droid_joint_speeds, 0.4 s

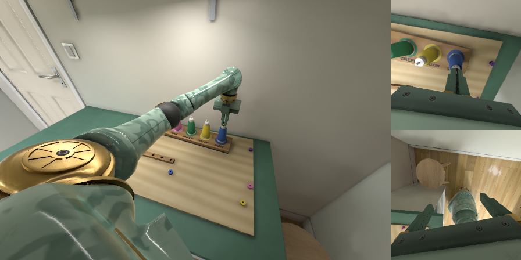R joints 105 74 -87 125 -124 119 -128, 388 -326 220, 0 0 -100, -65 -76 1, 110. L joints 76 37 -45 62 110 -136 91, 602 370 154, 0 0 -100, 44 -90 0, 4. Torso joints 299. Base. Head 48 39. Camera 139 64 545, 52 58 -63, 74 -67 0

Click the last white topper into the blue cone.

[0.00, 0.00, 0.00, 0.00, 0.00, 0.00, 0.00, 0.00, -0.05, -0.02, 0.02, -0.03, -0.10, 0.08, -0.09, 1.00, 0.000, 0.000, 0.000, 0.000, 0.00, 0.00]
